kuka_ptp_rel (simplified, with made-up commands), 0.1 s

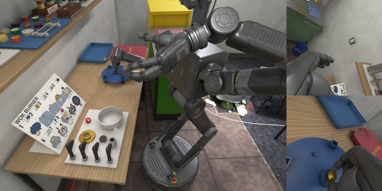R joints -13 28 38 108 -1 -94 57, 237 -617 81, -1 0 -100, 2 -100 0, 9, tips 15 30 124, 16 63 125, 7 45 63, -10 43 56, -22 42 51. L joints 17 125 31 124 -80 50 -29, 378 216 684, 68 -72 -16, -63 -68 37, 96, tips 15 12 123, 21 -106 124, 4 -106 125, -13 -107 122, -28 -104 102. Torso joints 380. Base. Camera 527 593 901, -30 -67 -68, -91 42 -1

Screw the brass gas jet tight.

R: GRIP(0.0)
